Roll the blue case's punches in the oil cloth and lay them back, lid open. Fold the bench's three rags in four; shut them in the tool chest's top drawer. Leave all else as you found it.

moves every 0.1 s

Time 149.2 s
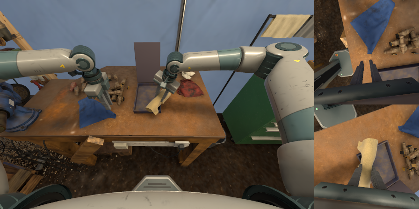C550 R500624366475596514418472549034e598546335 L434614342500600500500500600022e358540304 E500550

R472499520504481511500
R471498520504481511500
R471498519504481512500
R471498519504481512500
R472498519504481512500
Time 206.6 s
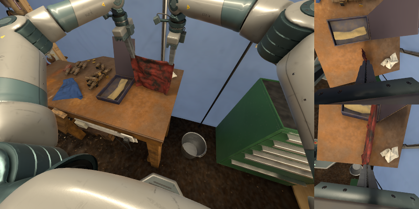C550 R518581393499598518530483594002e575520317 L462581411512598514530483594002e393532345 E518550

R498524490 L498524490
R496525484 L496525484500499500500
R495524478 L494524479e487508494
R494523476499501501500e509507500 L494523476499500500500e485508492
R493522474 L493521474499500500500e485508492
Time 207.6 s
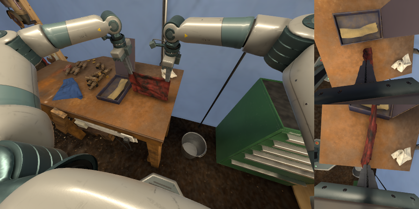C550 R513598379499599517530484594002e583525317 L458598397511599513530484594002e381539339 E518550

R493521473 L493521474499500500500
R492521473499500500500 L493521474
R492520473498500500500 L492520473499500500500
R492520473 L492520473
R492520472 L492519472498500500500
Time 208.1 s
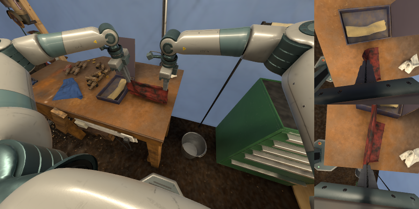C550 R510608368498599515530486594002e585528317 L454608386511599512530485594002e375543334 E518550

R493520472499500501500 L493519472
R492519472499500501500 L492519472
R492519472 L492519472499500501500
R492519472 L492519472499500501500
R492519472499500500500 L492519472
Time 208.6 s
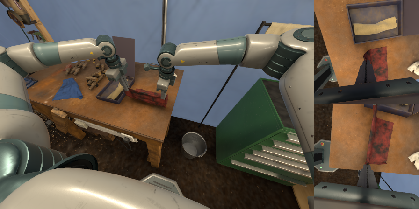C550 R507615358498599514530487594002e586532318 L451615376510599510530487595002e369547330 E518550

R492520472498500500500 L492519472e489506489
R492519472 L492520472499500500500e488505488
R492519472 L492519472
R492519472499500501500 L493518473499500500500
R494516476 L494515476
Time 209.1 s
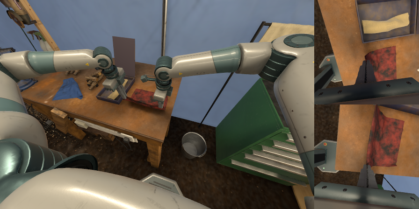C550 R504623348497599513530489595002e585535319 L448623366510599509530488595002e365549325 E518550

R495513481 L495512481
R497508487 L497508487499500500500
hold
hold
hold
hold
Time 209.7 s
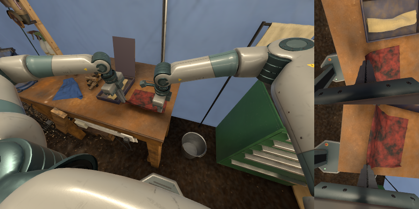C550 R502626344497599512530489595002e585537319 L447626362510599508530489595002e363550323 E518550

hold
hold
R500499500
R500499501
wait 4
R502499504 L502499504
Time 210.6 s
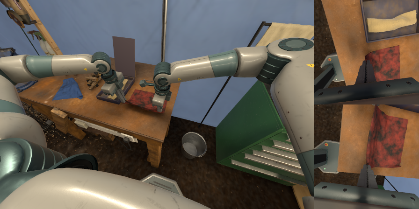C550 R502626345497599512530489595002e585537319 L447626362510599508530489595002e363550323 E518550

R504499511 L504499511
R507499521500499500500 L506498520500500501500
R509499529 L508499527500499501500
R510500533500498500500 L510500532
R511502535e498504501 L510502533
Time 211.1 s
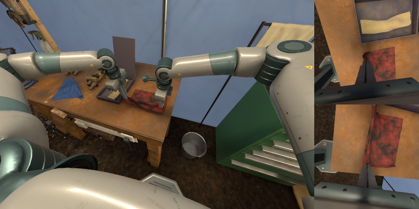C550 R505626354497599511529490595002e585539319 L449626371509599508529490595002e367550327 E518550

R511505535501498500500e496507502 L510505533501499500500
R511508535 L510508533501499500500
R510510535 L509510533501498500500
R511512535501499500500 L510512532
R510513533 L509512531
